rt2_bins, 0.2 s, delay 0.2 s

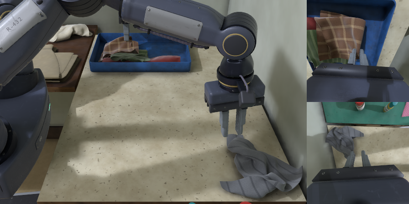R 631 -205 152, 10 -1 -99, -99 -1 -10, 22. L 428 512 58, -1 -7 -100, 12 99 -7, 11. Base. Camera 399 -711 611, 9 80 -59, 99 -11 0

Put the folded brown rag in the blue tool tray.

0 128 128 128 128 128 128 205 128 128 128 128 128 128 237 128 128 128
